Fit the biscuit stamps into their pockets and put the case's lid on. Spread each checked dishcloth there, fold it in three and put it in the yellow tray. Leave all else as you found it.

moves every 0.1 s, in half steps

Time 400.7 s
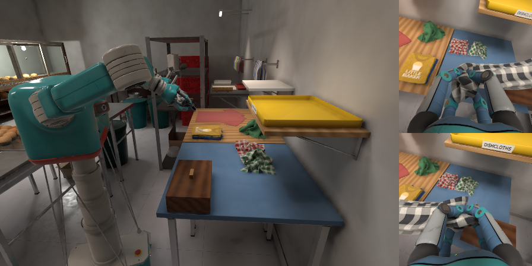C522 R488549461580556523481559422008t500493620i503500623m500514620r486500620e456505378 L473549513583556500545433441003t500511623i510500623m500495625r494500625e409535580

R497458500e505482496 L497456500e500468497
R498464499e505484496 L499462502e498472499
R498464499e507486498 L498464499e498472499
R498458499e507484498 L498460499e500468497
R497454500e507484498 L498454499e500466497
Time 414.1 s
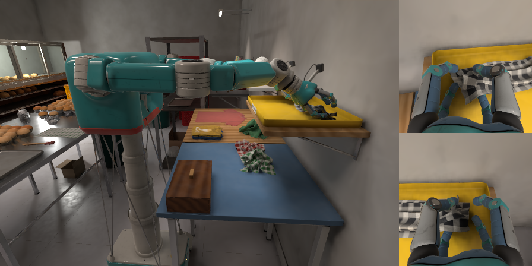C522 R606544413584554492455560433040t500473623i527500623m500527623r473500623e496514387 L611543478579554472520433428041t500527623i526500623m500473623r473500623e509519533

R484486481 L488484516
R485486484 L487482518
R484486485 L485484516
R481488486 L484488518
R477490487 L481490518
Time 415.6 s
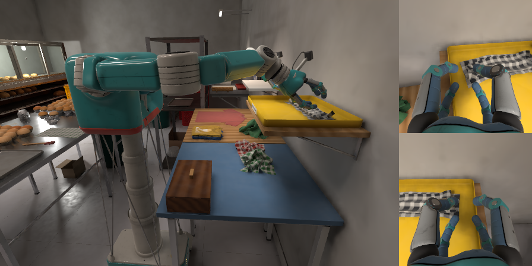C522 R592534407584554492456559433040t500473623i527500623m500527623r473500623e489509369 L599534487579555472521434428041t500527623i526500623m500473623r473500623e509518554

R494492501
R497494500 L497496500
hold
hold
R502498507 L500498493
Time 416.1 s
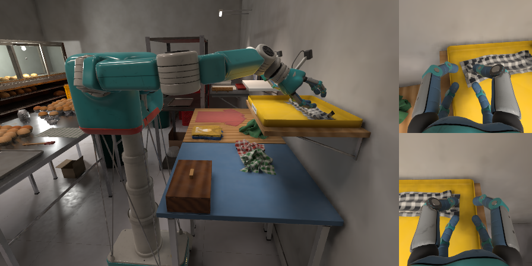C522 R592533407584554492455559433040t500473623i527500623m500527623r473500623e489508368 L599533486579555472521434428041t500527623i526500623m500473623r473500623e509518554

R511500516 L503500482500498497500
R519504524 L507502470501496496500
R523504530500502500500 L511502466502494494500
R523504533 L512502461502496494500
R523502533 L509502462502496494500
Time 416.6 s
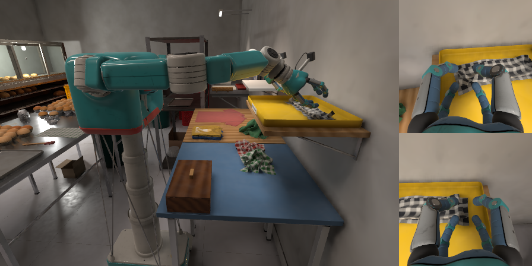C522 R598535414584554492455559433040t500473623i527500623m500527623r473500623e493509377 L602535478582552476521434428041t500527623i526500623m500473623r473500623e510518545

R526502532500500497500 L511502463504494495500
R526504532 L511502463504494495500
R525510529 L513508467
R525514527 L513512472500498497500
R520520523 L512520481
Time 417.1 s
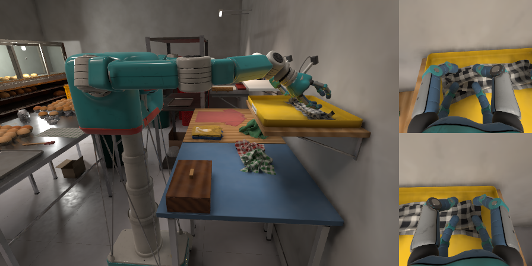C522 R606539422584554491455560433040t500473623i527500623m500527623r473500623e497511391 L606538469584550479521434428041t500527623i526500623m500473623r473500623e509517531

R514524515 L510526487
R506524505 L505524494
R502518501 L500518497
R497510500 L497508500
L496500502
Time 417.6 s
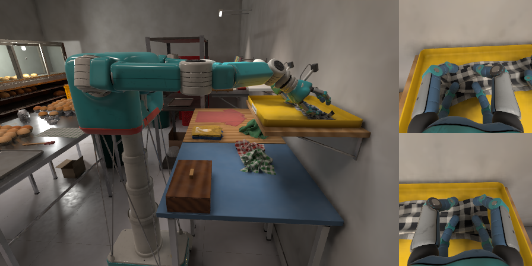C522 R607544424584554492455560433040t500473623i527500623m500527623r473500623e497514396 L607543468584550479521434428041t500527623i526500623m500473623r473500623e508520527

hold
hold
hold
L497498500
R497498500
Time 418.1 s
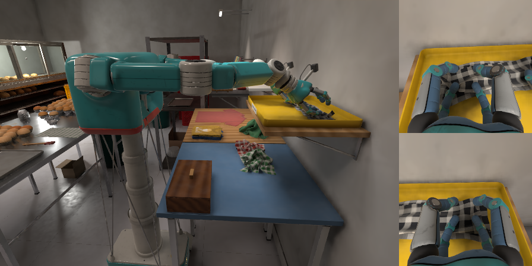C522 R607544424584554491455560433040t500473623i527500623m500527623r473500623e497514396 L607544468584550479521434428041t500527623i526500623m500473623r473500623e508520527

L497500500
R497500500
hold
R499500502 L498498499
L498500499
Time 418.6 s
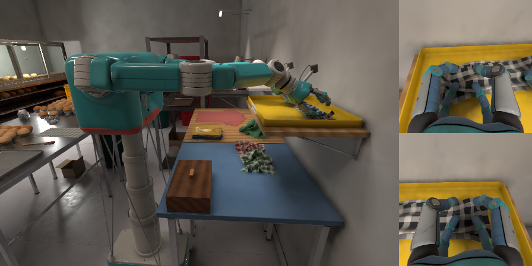C522 R607545424584554491455560433040t500473623i527500623m500527623r473500623e497515396 L607544468584550479521434428041t500527623i526500623m500473623r473500623e508520527

R497498500
L497498500
hold
hold
hold
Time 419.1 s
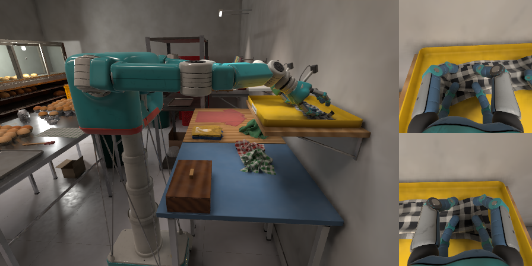C522 R607545424584554491455560433040t500473623i527500623m500527623r473500623e497515396 L607544468584550479521434428041t500527623i526500623m500473623r473500623e508520527

R498498499 L497498500
R498500499
L499500502
R497500500 L499500502m500500501
L497500500
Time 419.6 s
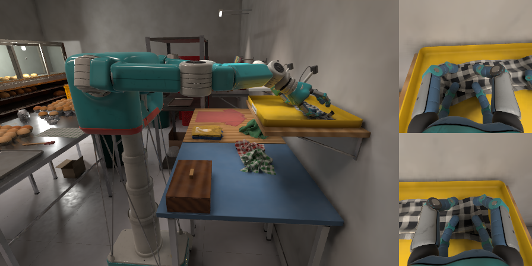C522 R607546424584554491455560433040t500473623i527500623m500527623r473500623e497515396 L607545468584550479521434428041t500527623i526500623m500473623r473500623e508521527

R497500500 L497500498
L497500500m500501500
R499500502 L497500500
hold
R497500500 L498500499m500499500
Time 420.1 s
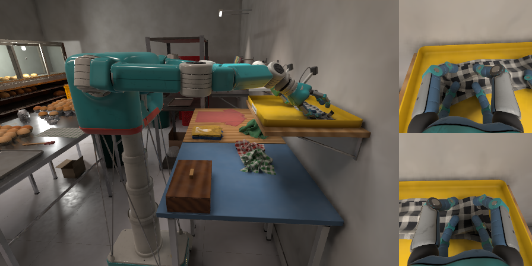C522 R607547424584554492455560433040t500473623i527500623m500527623r473500623e497516397 L607546468584550479521434428039t500527623i526500623m500475623r473500623e508521527

L498500499
Lm500498500
R497498500 Lm500497501
Lm500496501
hold
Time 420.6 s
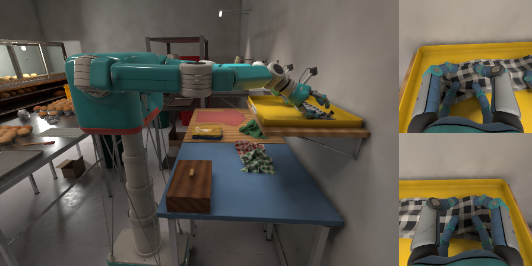C522 R607547424584554491455560433040t500473623i527500623m500527623r473500623e497516396 L607546468584550479521434428039t500527623i526500623m500475623r473500623e508521527

Lm500496501
Lm500495501
hold
R500498500
Lm500495502
